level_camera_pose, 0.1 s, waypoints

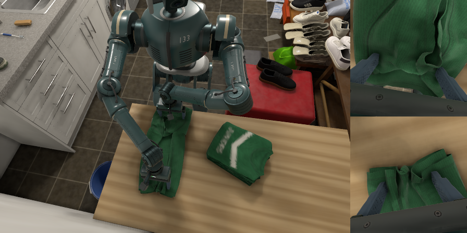R -144 897 169, -4 96 -29, -98 1 17, 83. L -86 897 507, -1 100 0, -99 -1 17, 108. Base. Camera 1738, -7 87 48, 100 8 0
R464724292496596471402501517083 L478724377499600500401499517108 B500500500

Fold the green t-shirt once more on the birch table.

R464725292496596471402501517083 L478725377500600500401500517108
